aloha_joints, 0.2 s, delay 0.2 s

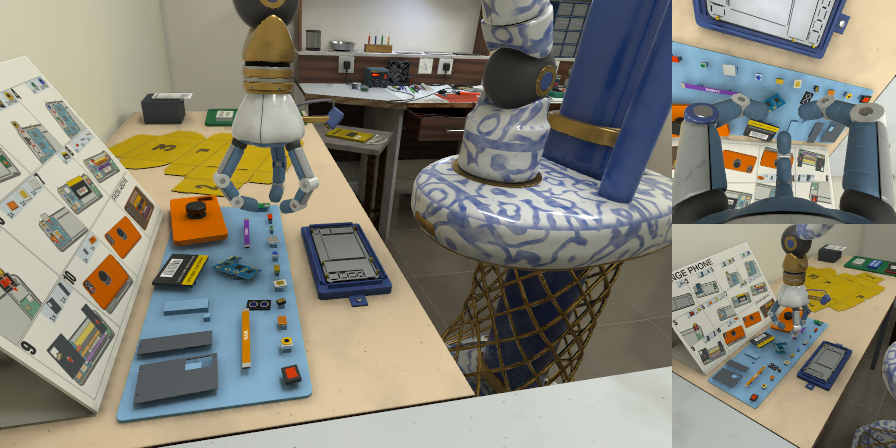R joints -10 25 -5 108 11 45 -67, 502 70 112, 3 11 -99, 43 89 11, 36, tips 0 -27 132, 22 13 132, -22 13 132. Torso joints 504. Base. Camera 616 563 360, -35 -81 -47, -93 37 5
[-0.170, 0.432, -0.088, 1.887, 0.200, 0.793, -1.169, 0.26, 0.000, -0.027, 0.132, 0.022, 0.013, 0.132, -0.022, 0.013, 0.132, 0.504, 0.000, 0.000, 0.000]

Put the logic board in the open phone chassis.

[-0.118, 0.528, -0.055, 1.840, 0.232, 0.746, -1.255, 0.27, 0.000, -0.026, 0.132, 0.024, 0.013, 0.132, -0.024, 0.013, 0.132, 0.504, 0.000, 0.000, 0.000]
